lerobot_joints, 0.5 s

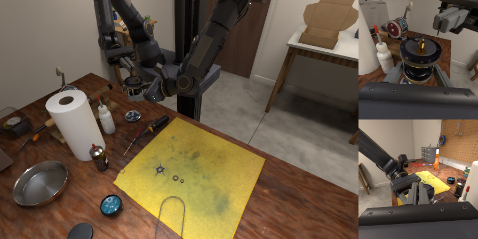R joints -16 28 3 123 116 48 17, 436 89 215, 36 93 -10, 93 -36 5, 3. L joints 26 26 10 114 62 55 42, 459 124 126, 30 -89 -34, -95 -32 0, 69. Torso joints 529. Base. Camera 898 632 594, -60 -41 -69, -56 83 0
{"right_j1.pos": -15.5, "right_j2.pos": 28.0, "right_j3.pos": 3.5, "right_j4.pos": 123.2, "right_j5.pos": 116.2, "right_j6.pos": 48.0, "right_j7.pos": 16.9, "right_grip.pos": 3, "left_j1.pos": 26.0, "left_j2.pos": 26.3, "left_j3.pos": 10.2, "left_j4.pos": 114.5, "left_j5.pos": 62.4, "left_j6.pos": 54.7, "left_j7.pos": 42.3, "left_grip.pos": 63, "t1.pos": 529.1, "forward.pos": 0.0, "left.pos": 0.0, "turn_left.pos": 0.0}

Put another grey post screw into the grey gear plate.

{"right_j1.pos": -14.4, "right_j2.pos": 29.5, "right_j3.pos": 2.8, "right_j4.pos": 122.1, "right_j5.pos": 114.7, "right_j6.pos": 49.0, "right_j7.pos": 16.1, "right_grip.pos": 5, "left_j1.pos": 26.0, "left_j2.pos": 26.2, "left_j3.pos": 10.2, "left_j4.pos": 114.5, "left_j5.pos": 62.5, "left_j6.pos": 54.9, "left_j7.pos": 42.2, "left_grip.pos": 54, "t1.pos": 529.2, "forward.pos": 0.0, "left.pos": 0.2, "turn_left.pos": 0.0}
